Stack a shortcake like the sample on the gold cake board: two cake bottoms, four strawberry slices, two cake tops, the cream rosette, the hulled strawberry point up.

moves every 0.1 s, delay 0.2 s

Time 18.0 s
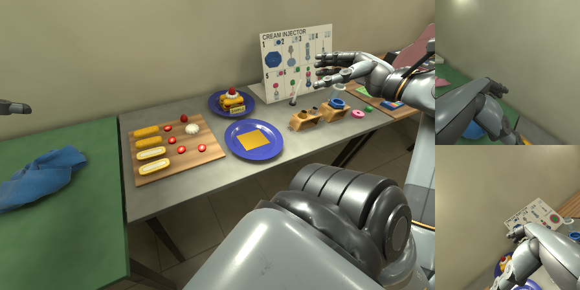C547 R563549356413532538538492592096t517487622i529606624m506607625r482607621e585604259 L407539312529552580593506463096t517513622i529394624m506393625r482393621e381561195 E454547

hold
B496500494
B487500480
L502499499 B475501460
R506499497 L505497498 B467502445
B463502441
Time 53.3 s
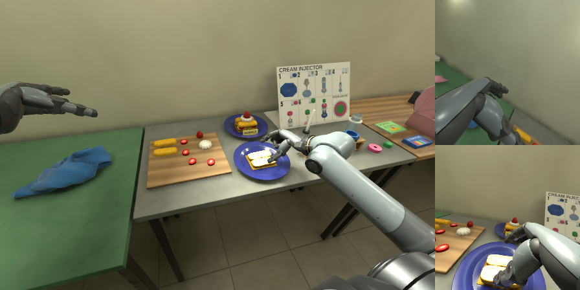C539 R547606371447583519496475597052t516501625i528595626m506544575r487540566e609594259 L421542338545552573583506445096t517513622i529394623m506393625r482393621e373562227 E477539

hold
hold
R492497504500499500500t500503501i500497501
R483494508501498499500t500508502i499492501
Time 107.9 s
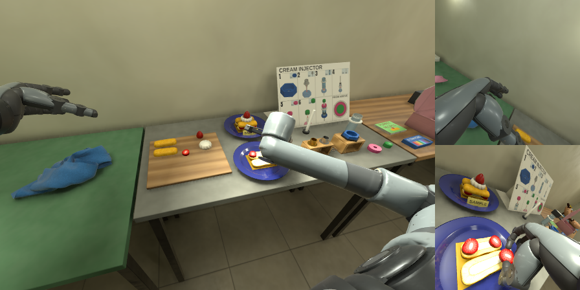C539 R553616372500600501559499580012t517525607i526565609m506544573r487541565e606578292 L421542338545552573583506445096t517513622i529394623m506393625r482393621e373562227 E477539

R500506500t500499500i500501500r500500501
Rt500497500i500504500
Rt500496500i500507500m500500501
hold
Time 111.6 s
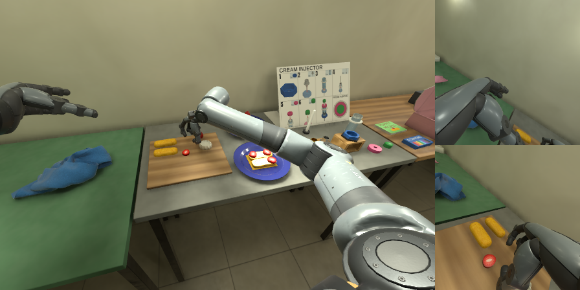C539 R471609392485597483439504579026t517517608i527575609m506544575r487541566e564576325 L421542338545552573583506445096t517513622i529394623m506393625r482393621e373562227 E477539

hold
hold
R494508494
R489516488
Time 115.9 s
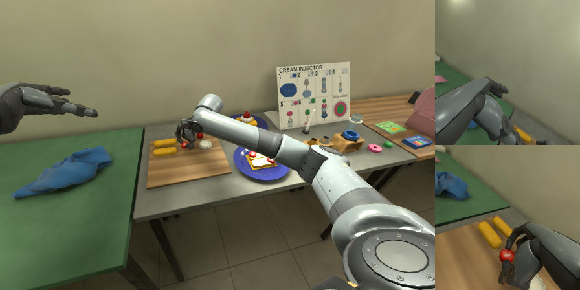C539 R466613387485598484439504579011t517527608i526564610m506544573r487540565e563578324 L421542338545552573583506445096t517513622i529394623m506393625r482393621e373562227 E477539

R522492494508499503500
R534490491512499505500
R542490489514498505500
R546492488513497504500
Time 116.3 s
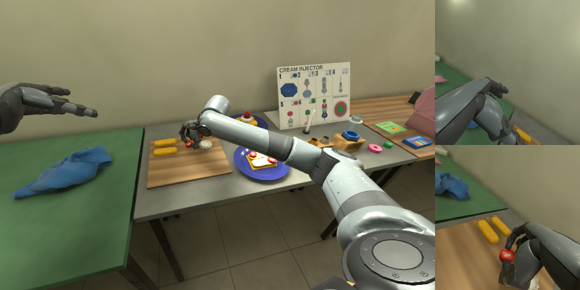C539 R473611385482598492438495579011t517527608i526564610m506544573r487540565e570579322 L421542338545552573583506445096t517513622i529394623m506393625r482393621e373562227 E477539

R547494488511497503500
R547496488507497502500
R547498488504496501500e541468469
R548500489500496499500
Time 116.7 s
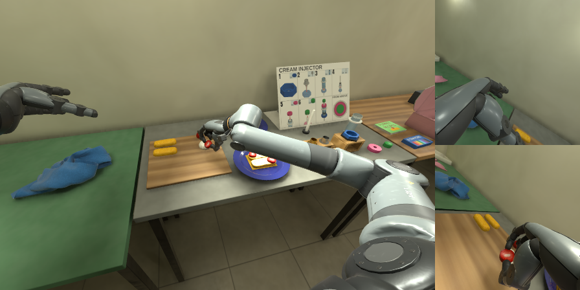C539 R493607381477597510436477574011t517527608i526564610m506544573r487540565e592577309 L421542338545552573583506445096t517513622i529394623m506393625r482393621e372562227 E477539

R548502489496497497500
R547504490492498496500
R546506491489498495500
R544508491486498494500
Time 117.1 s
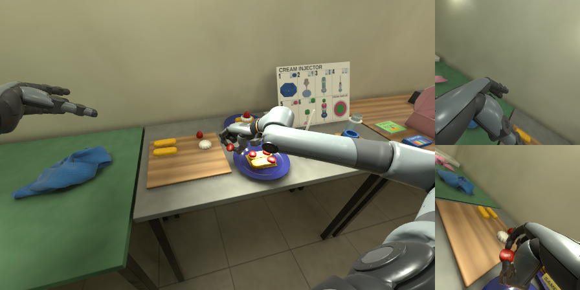C539 R517608375479598506432481571011t517527608i526564610m506544573r487540565e608554294 L421542338545552573583506445096t517513622i529394623m506393625r482393621e372562227 E477539

R542510491485498494500
R533509494488498495500
R523507496491499497500
R512504497494500498500
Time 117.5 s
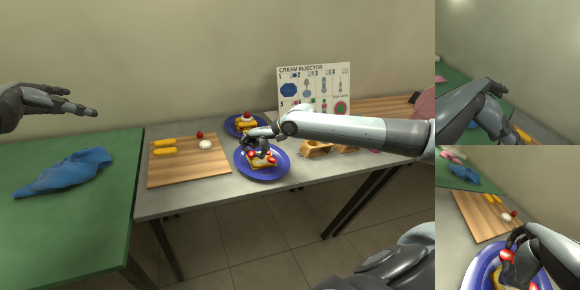C539 R533611371485598489429498571011t517527608i526564610m506544573r487540565e609543291 L421542338545552573583506445096t517513622i529394623m506393625r482393621e373562227 E477539

hold
hold
R500499500
hold
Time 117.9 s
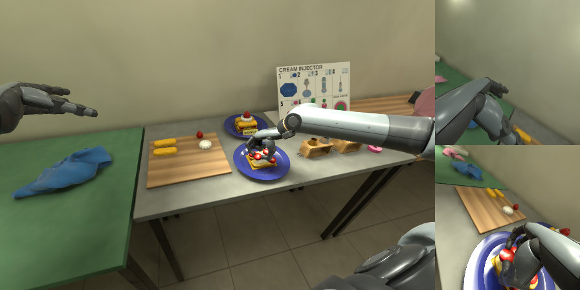C539 R537613370488598482429504570011t517527608i526564610m506544573r487540565e609543290 L421542338545552573583506445096t517513622i529394623m506393625r482393621e373562227 E477539

R500502500
R500511499
R501520498
R501519498
R500513499
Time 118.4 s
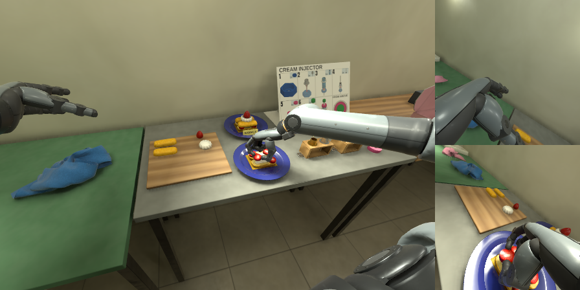C539 R537614370488598482429504570011t517527608i526564610m506544573r487540565e610544291 L421542338545552573583506445096t517513622i529394623m506393625r482393621e373562227 E477539

R500506500t500499500i500501499m500500501r500500501
Rt500496500i500505499
R500500500t500494500i501507499m500500501r500500501
Rt500495500i501506500
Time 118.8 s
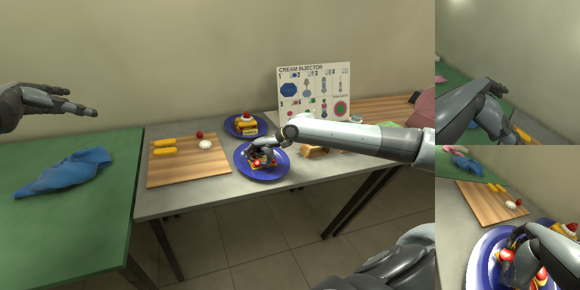C539 R537621369488598482429504570011t517527608i526565609m506544574r487540566e610548291 L421542338545552573583506445096t517513622i529394623m506393625r482393621e372562227 E477539

hold
hold
hold
R500489500
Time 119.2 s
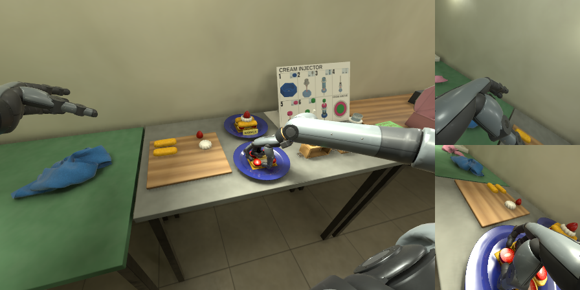C539 R537621369488598482429504570021t517520608i526572609m506544574r487540566e610548291 L421542338545552573583506445096t517513622i529394623m506393625r482393621e372562227 E477539

R500478500
R500474499
R500476499
R500485499
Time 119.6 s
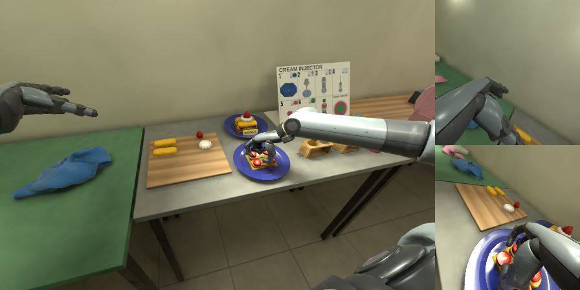C539 R537614369488598482429504570021t517520608i526572609m506544574r487540566e610544290 L421542338545552573583506445096t517513622i529394623m506393625r482393621e372562227 E477539

R500495500
hold
hold
hold
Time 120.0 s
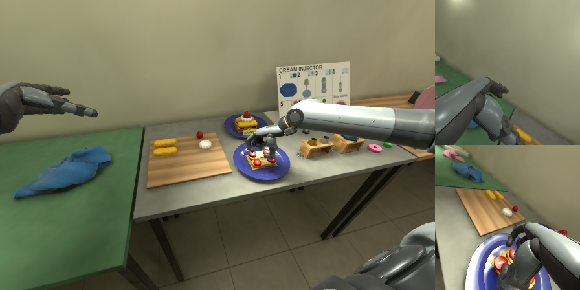C539 R537609369488598482429504570021t517520608i526572609m506544574r487540566e609539290 L421542338545552573583506445096t517513622i529394623m506393625r482393621e373562227 E477539

Rt500498503i500504505m500500504
Rt500490512i501514514m500502521
Rt500477515i502526514m500529543
Rt500473510i502528507m500555543
Rt500478502i502517501m500553526
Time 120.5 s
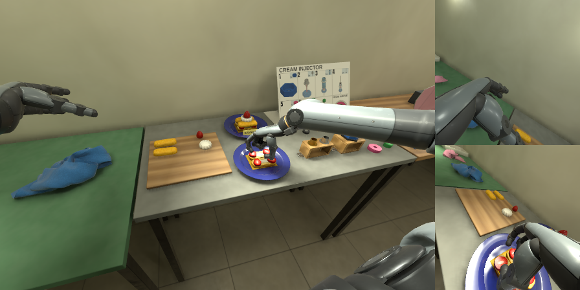C539 R537609369488598482429504570027t517517612i527578616m506543582r487540566e609539290 L421542338545552573583506445096t517513622i529394623m506393625r482393621e373562227 E477539

Rt500488499m500534507
Ri500501500m500517500
hold
hold
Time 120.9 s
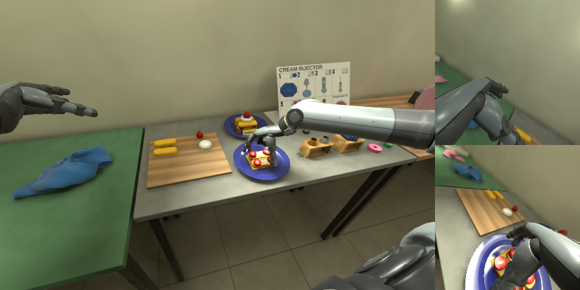C539 R537609369488598482429504570096t517489622i529606624m506599625r487540566e609539290 L421542338545552573583506445096t517513622i529394623m506393625r482393621e373562227 E477539

R489494502503501501500t500502501i500498501m500498500
R478489504505503501500t500508502i499492501m500491500
R469487505507505501500t500512502i499489501m500489500
R462486506508507501500t500513501i499488500m500489500
